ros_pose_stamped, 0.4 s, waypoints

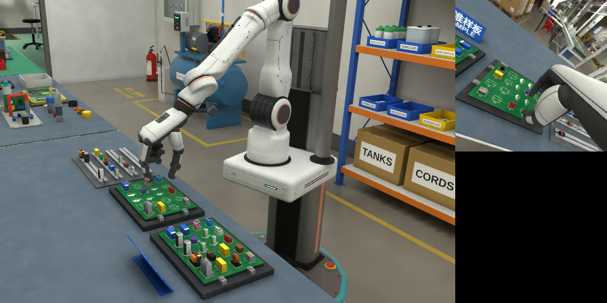R 521 -57 70, 2 1 -100, 93 -37 1, 26, tips 21 33 177, 22 100 178, 9 62 105, -14 57 93, -30 55 84. Base. Camera 1356 882 605, -72 -60 -35, -64 76 3
pose: {position: {x: 0.5208, y: -0.0570, z: 0.0703}, orientation: {x: 0.828, y: 0.560, z: 0.010, w: 0.002}}
gripper: {position: 0.0263}
thumb: {thumb_x: 0.0214, thumb_y: 0.0332, thumb_z: 0.1768}
index: {index_x: 0.0215, index_y: 0.0996, index_z: 0.1780}
middle: {middle_x: 0.0093, middle_y: 0.0619, middle_z: 0.1049}
ring: {ring_x: -0.0138, ring_y: 0.0574, ring_z: 0.0935}
little: {little_x: -0.0304, little_y: 0.0551, little_z: 0.0844}
base: {forward: 0.0000, left: 0.0000, turn_left: 0.000}

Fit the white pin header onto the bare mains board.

pose: {position: {x: 0.4902, y: -0.2173, z: 0.0691}, orientation: {x: 0.826, y: 0.564, z: 0.010, w: 0.007}}
gripper: {position: 0.0265}
thumb: {thumb_x: 0.0213, thumb_y: 0.0329, thumb_z: 0.1766}
index: {index_x: 0.0214, index_y: 0.0993, index_z: 0.1780}
middle: {middle_x: 0.0092, middle_y: 0.0620, middle_z: 0.1051}
ring: {ring_x: -0.0139, ring_y: 0.0575, ring_z: 0.0933}
little: {little_x: -0.0292, little_y: 0.0550, little_z: 0.0836}
